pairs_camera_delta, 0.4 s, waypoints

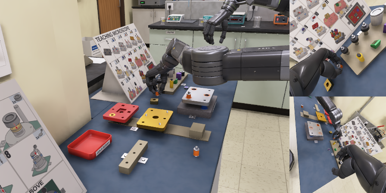R 329 -254 1168, 2 92 39, -92 17 -35, 35, tips 15 22 124, 21 72 125, 4 73 125, -13 73 122, -27 75 109. L 56 -25 1105, 3 92 39, 79 22 -57, 10, tips 15 -35 124, 24 -59 125, 6 -60 125, -9 -40 63, -21 -39 56. Base. Camera 439, -2 -92 -40

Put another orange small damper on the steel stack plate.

R: position x=+0 y=+0 z=+0 grip=-1 thumb thumb_x=+0 thumb_y=+0 thumb_z=+0 index index_x=+0 index_y=-1 index_z=+0 middle middle_x=+0 middle_y=+0 middle_z=+0 ring ring_x=+0 ring_y=+0 ring_z=+0 little little_x=+0 little_y=+0 little_z=+0 | L: position x=+1 y=-12 z=-6 grip=-3 thumb thumb_x=+0 thumb_y=-1 thumb_z=-1 index index_x=+0 index_y=+1 index_z=-1 middle middle_x=+0 middle_y=+0 middle_z=+0 ring ring_x=+0 ring_y=-1 ring_z=-2 little little_x=+0 little_y=-1 little_z=-1 | base forward=+0 left=+0 turn_left=+0.0
